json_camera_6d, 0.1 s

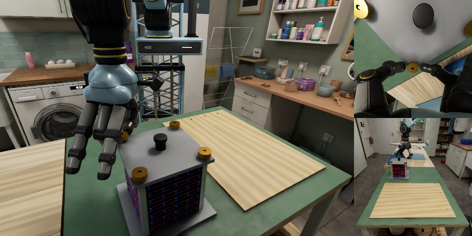R -128 48 439, -1 90 44, -22 43 -88, 33, tips 0 -29 158, 30 124 157, 0 27 160, -30 125 157. Base. Camera 413, 1 -90 -44
{"arm": {"position": [-0.128, 0.048, 0.439], "rotation": [0.976, 0.103, -0.190, -0.216, 0.432, -0.875], "gripper": 0.033, "thumb": [0.000, -0.029, 0.158], "index": [0.030, 0.124, 0.157], "middle": [0.000, 0.027, 0.160], "ring": [-0.030, 0.125, 0.157]}, "base": [0.000, 0.000, 0.000]}

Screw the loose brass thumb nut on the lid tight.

{"arm": {"position": [-0.128, 0.048, 0.439], "rotation": [0.975, 0.104, -0.195, -0.221, 0.432, -0.874], "gripper": 0.028, "thumb": [0.000, -0.025, 0.158], "index": [0.030, 0.124, 0.157], "middle": [0.000, 0.023, 0.160], "ring": [-0.030, 0.125, 0.157]}, "base": [0.000, 0.000, 0.000]}
